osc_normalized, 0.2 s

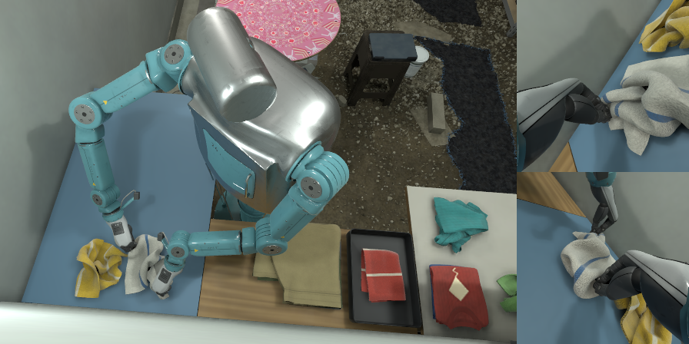R 489 -151 23, 7 12 -99, 52 84 14, 0, tips 14 46 123, 22 50 126, 5 46 125. L 499 44 20, 10 3 -99, -96 -25 -10, 0, tips 13 -47 124, 22 -47 125, 5 -49 127. Base. Camera 371 325 1213, -31 -26 -92, -68 73 2

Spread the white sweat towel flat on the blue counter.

[0.001, 0.001, 0.010, 0.000, 0.000, 0.000, 1.00, 0.000, 0.000, 0.000, 0.000, 0.000, 0.000, 0.000, 0.000, 0.000, 0.000, 0.000, 0.010, 0.000, 0.000, 0.000, 1.00, 0.000, 0.000, 0.000, 0.000, 0.000, 0.000, 0.000, 0.000, 0.000, 0.000, 0.000, 0.000]
